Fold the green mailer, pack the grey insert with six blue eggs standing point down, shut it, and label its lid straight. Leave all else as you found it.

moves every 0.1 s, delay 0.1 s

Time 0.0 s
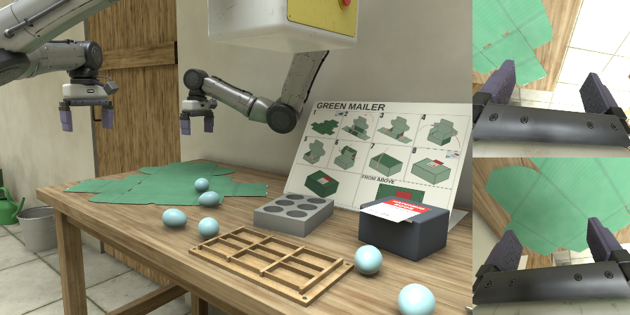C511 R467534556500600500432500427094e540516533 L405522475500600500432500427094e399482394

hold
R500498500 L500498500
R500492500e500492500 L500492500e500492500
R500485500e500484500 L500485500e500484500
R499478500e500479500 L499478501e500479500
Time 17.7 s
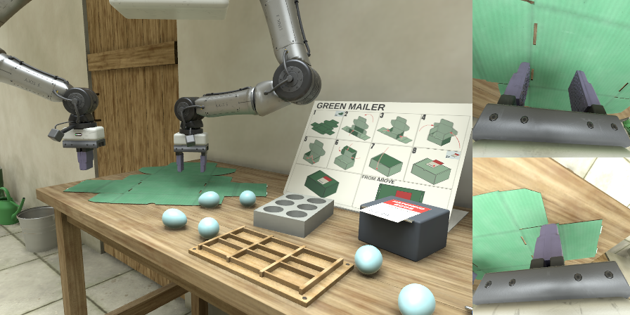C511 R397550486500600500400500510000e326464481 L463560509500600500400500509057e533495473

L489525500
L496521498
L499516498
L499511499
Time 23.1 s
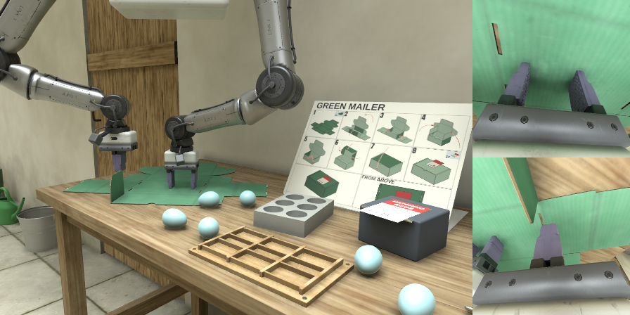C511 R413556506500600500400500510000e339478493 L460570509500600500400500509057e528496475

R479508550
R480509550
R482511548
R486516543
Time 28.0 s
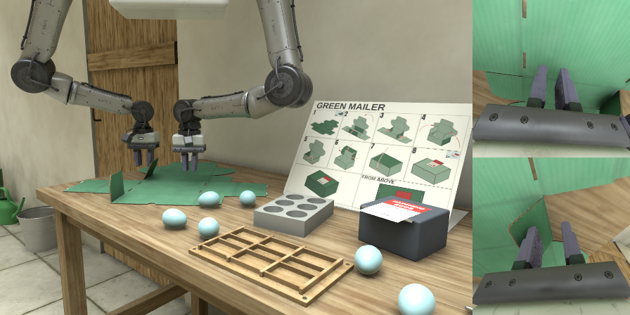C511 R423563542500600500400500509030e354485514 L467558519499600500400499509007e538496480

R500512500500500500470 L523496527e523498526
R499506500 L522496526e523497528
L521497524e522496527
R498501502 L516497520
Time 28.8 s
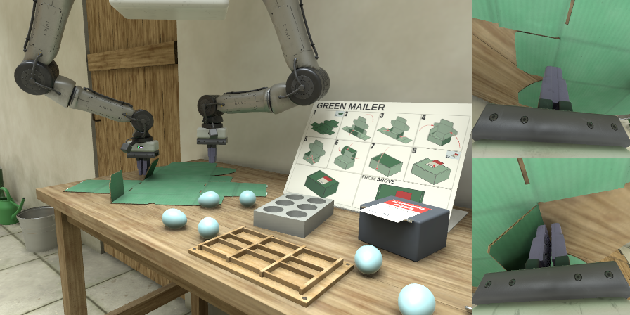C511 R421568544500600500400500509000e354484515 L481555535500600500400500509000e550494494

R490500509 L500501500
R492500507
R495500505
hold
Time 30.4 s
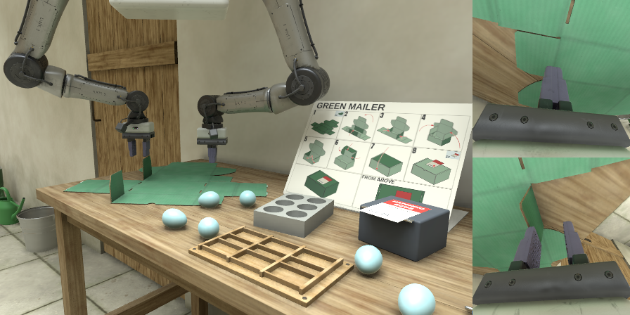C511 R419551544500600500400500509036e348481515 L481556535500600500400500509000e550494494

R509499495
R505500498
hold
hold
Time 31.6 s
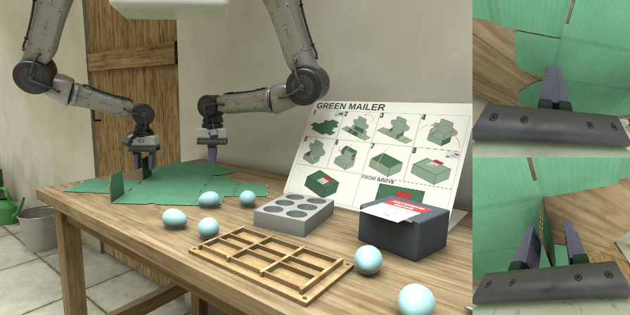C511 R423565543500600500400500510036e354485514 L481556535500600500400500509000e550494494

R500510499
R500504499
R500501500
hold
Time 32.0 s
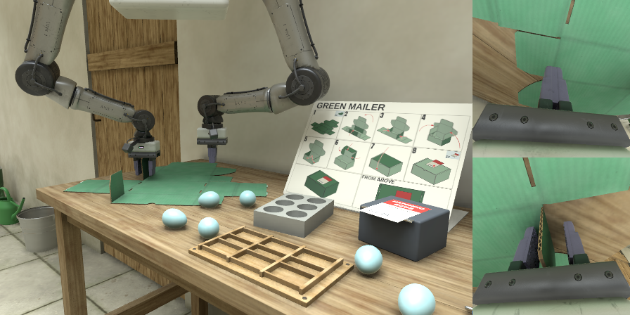C511 R423568543500600500400500510036e355486514 L481556535500600500400500509000e550494494

R500500501500500500464
hold
hold
hold
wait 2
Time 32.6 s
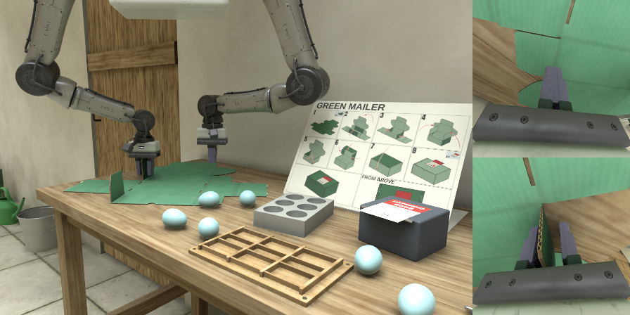C511 R423568543500600500400500510016e355486514 L481556535500600500400500509000e550494494

hold
hold
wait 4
R499500501
R497500502
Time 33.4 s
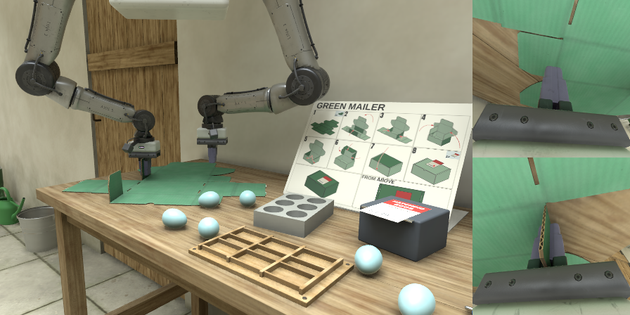C511 R423568543500600500400500509003e355486514 L481556535500600500400500509000e550494494

R494500505
R491500508
R490500510
R489500510
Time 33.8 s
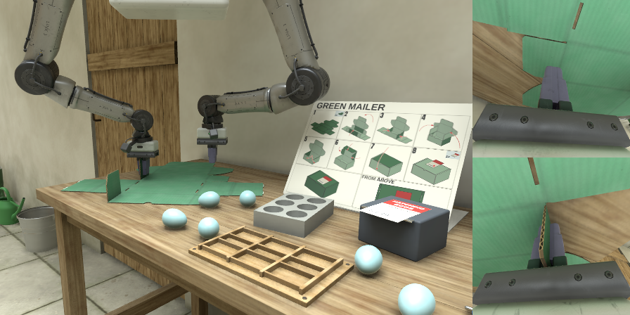C511 R420568545500600500400500510003e353484515 L481556535500600500400500509000e550494494

R491500509
R493500506
R496500504
hold
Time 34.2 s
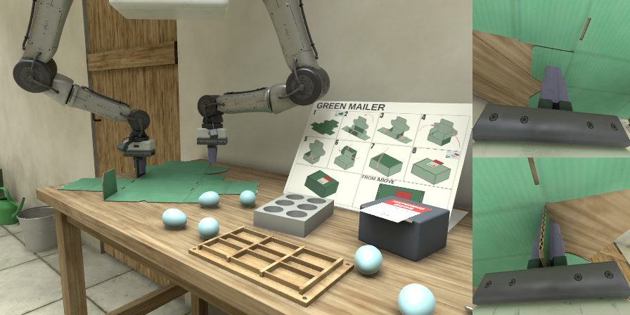C511 R417568548500600500400500510003e352483516 L481556535500600500400500509000e550494494

hold
hold
R500500500500500500513
hold
hold
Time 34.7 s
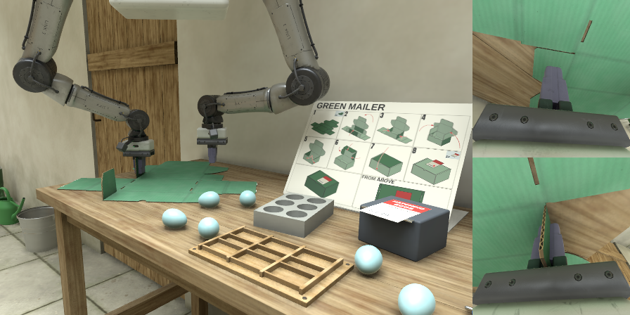C511 R417568549500600500400500510008e352483516 L481556535500600500400500509000e550494494

hold
hold
hold
R500497499
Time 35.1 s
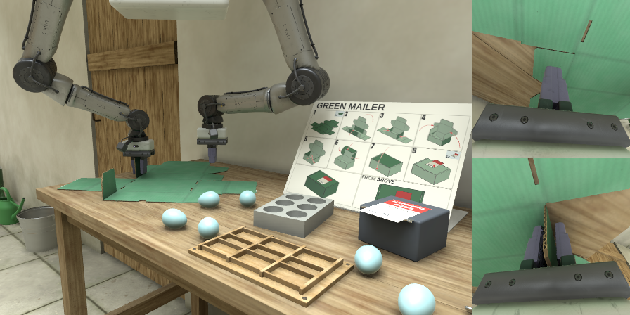C511 R417568549500600500400500510016e352483516 L481556535500600500400500509000e550494494

R499490497
R498481494
R498470491
R498468485500504500540
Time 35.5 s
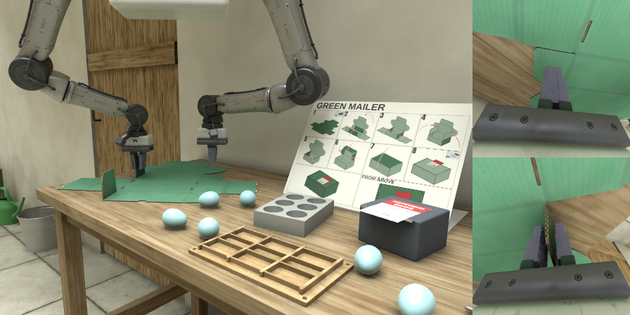C511 R416559546500600500400500510016e348480515 L481556535500600500400500509000e550494494

R498474476500511500540
R501484468500521500540
R506495463500530500540e496498495
R514504465500538500540e505503500
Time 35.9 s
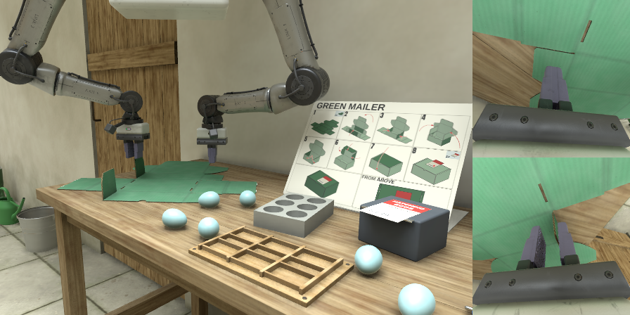C511 R416552534500600500408500538030e343477513 L481556535500600500400500509000e550494494

R521509468500544500540
R526510474500547500540 L504500503e504499505
R528511478500548500540 L509500506e512496514
R529513482500546500533 L517500512e518493517
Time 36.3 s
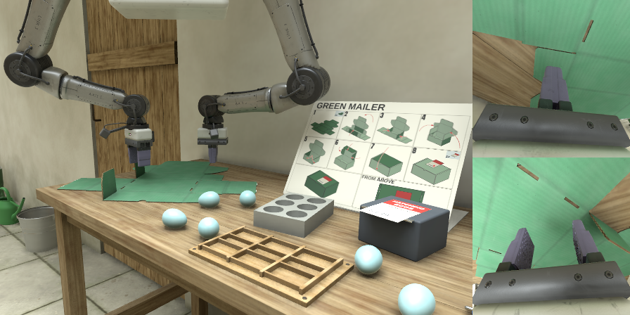C511 R427556521500600500453500588066e350481519 L483556536500600500400500509000e552493496

R529515485500544500500 L526501517
R525517488500536500500 L525505515e519491512
R518517492499525500500 L518509509e515492514
R510517495499514500500 L508512503500501500500e508495511
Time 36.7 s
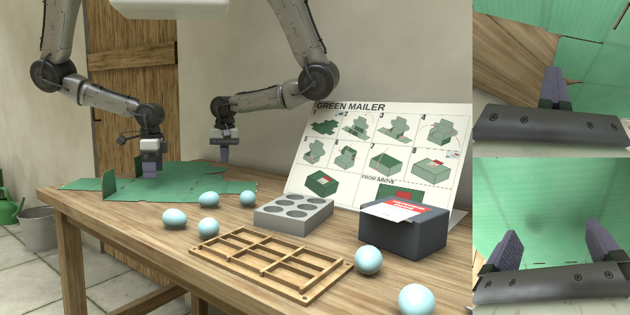C511 R437563516500600500505500600090e363485527 L492558542500600500400500509000e560489502

R504517498 L503514498
R501515498 L501515496
R500513499 L500518495
R500510500500500500500 L499519498
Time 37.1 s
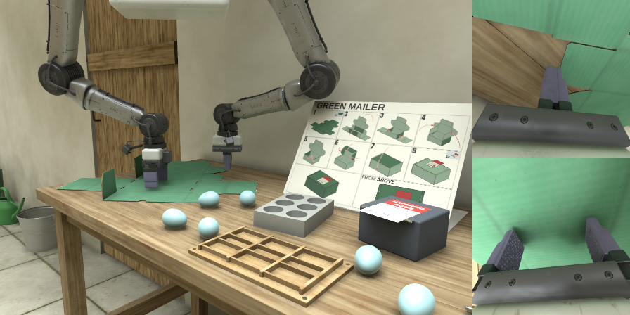C511 R438570515500600500510500600090e367486527 L493565541500600500401500510000e560489503

R500507500 L499519499
R500507500 L499515500
L498509500
L497503500
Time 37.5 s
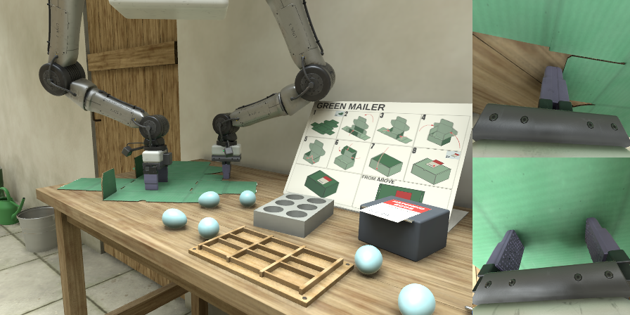C511 R439570515500600500510500600090e367486527 L492571541500600500401500510000e557491503

L496500500
L495499500
L497495500
L496490500
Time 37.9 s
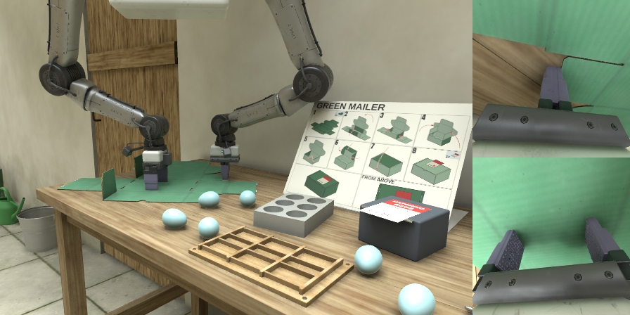C511 R439570515500600500510500600090e367486527 L491570541501600500401501510000e556491503

L495485500
L493483501
L491483501
L489484501
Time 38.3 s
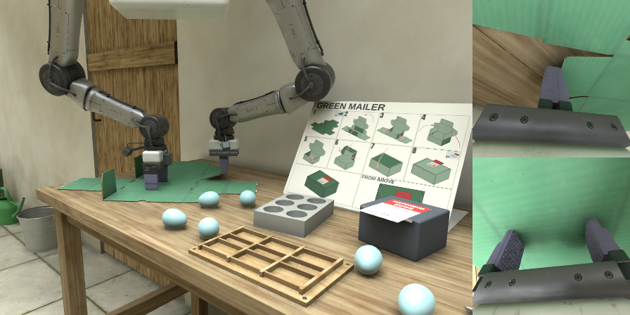C511 R439570515500600500510500600090e367486527 L490564541501600500401501510000e557490504

L487485501
L485487501
L484489501
L480491502
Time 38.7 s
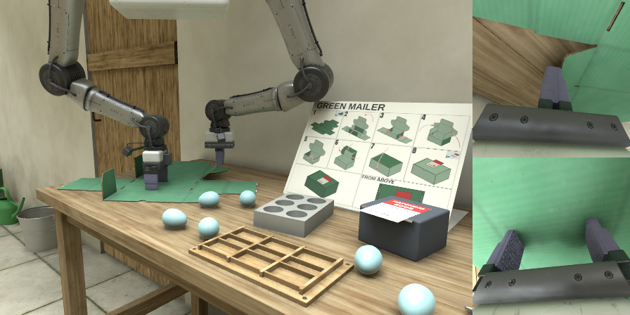C511 R439570515500600500510500600090e367486527 L486558541501600500400501510000e555491505

L475493502
L470497502
L471499503
L472503503e472509502
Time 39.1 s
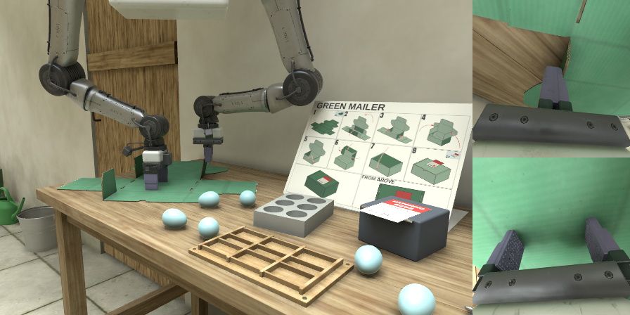C511 R439570515500600500510500600090e367487527 L474556542500600500400500510000e546495507

L474508503
L478514502
L483519501
L488521501
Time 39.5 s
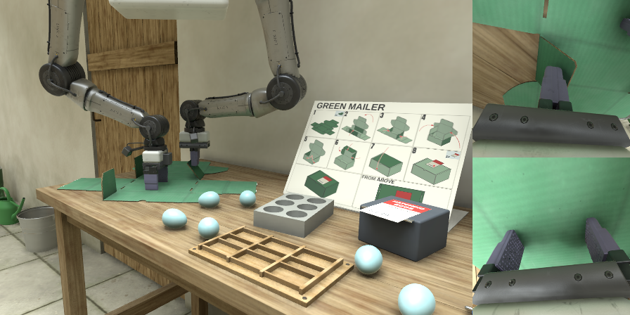C511 R439570515500600500510500600090e367486527 L464562543500600500401500510000e536497508

L493520501
L497516501
L500511500
L501506500
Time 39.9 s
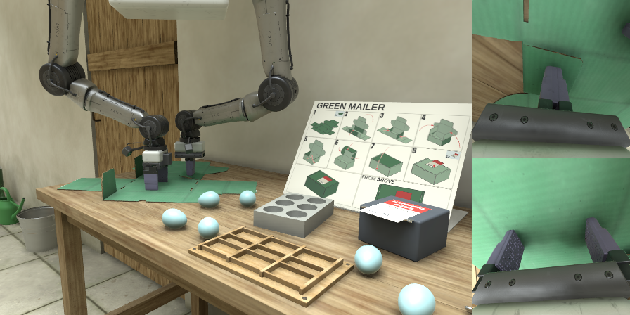C511 R439570515500600500510500600090e367486527 L461569544500600500401500510000e532498509

hold
hold
L504496500
L507488499
L513478499
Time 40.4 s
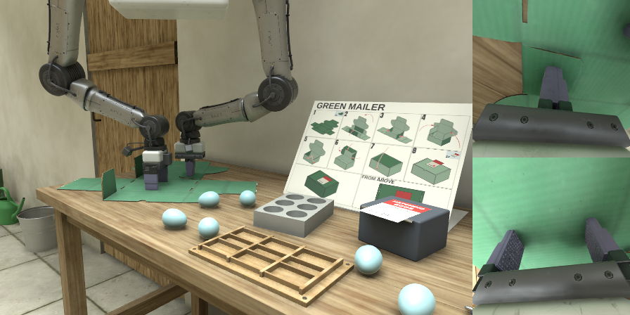C511 R439570515500600500510500600090e367487527 L462567544500600500401500510000e533498509

L518471497
L522473490
L523480480
L519489466
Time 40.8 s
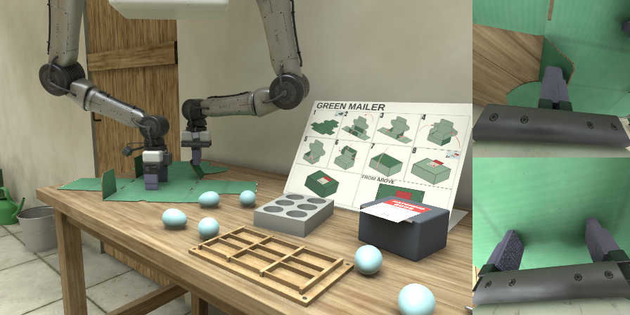C511 R439570515500600500510500600090e367486527 L471556539500600500400500510000e544495505

L514497455
L514502449
L517505449
L519507449e519489466
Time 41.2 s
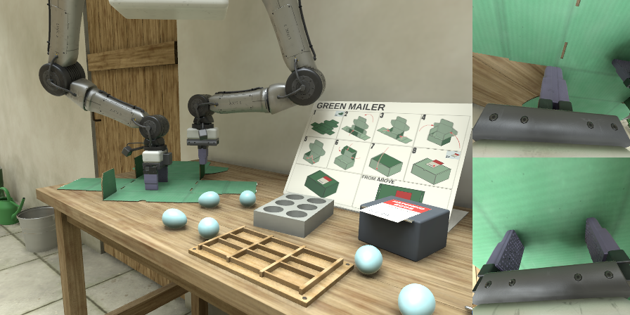C511 R439570515500600500510500600090e367486527 L476555521500600500401500510000e553492492

L520508450
L520510451
L519512453
L515516457
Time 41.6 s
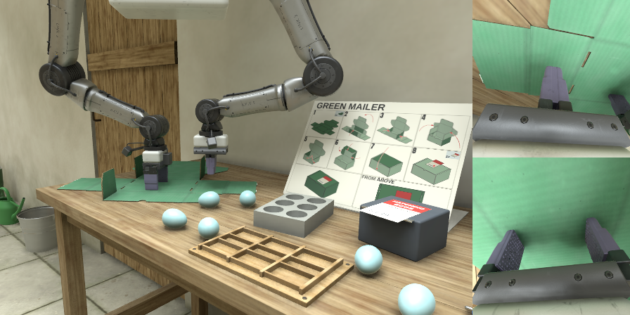C511 R439570515500600500510500600090e367486527 L484559499500600500401500510000e560487479

L510520463
L506522473500499500500
L503521482
L500515491
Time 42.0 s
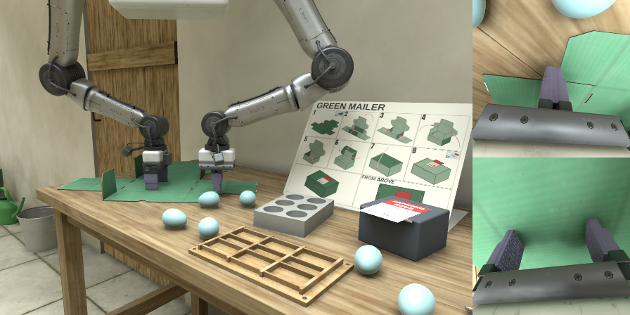C511 R439570515500600500510500600090e367486527 L488568485500600500400500509000e560485474

L498508497
L496503500
L496500502
L495498502
